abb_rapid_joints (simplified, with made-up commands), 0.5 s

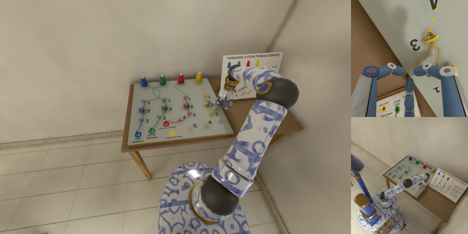R joints 46 46 36 79 -27 63 -40, 559 -226 814, 1 1 -100, 84 54 1, 20, tips 0 -18 133, 15 9 133, -16 9 133. Torso joints 408. Base. Head -6 51. Camera 15 142 1426, 62 -7 -78, -11 -99 0
MoveAbsJ [46.4,46.0,35.6,79.3,-27.4,62.9,-39.9], v10, fine, tool0;
g_MoveTo 20.2;
Set_thumb [0.0,-18.2,132.5];
Set_index [15.4,9.4,132.8];
Set_middle [-15.6,9.3,132.8];
Set_torso [408.0];
Set_base [0.0,0.0,0.0];
Set_head [-6.5,51.4];

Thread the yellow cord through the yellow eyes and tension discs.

MoveAbsJ [45.3,48.7,34.3,79.6,-28.5,60.0,-39.2], v60, fine, tool0;
Set_thumb [0.0,-18.1,132.5];
Set_index [15.2,9.4,132.9];
Set_middle [-15.4,9.3,132.9];
Set_base [0.0,0.1,0.0];
Set_head [-6.4,51.4];
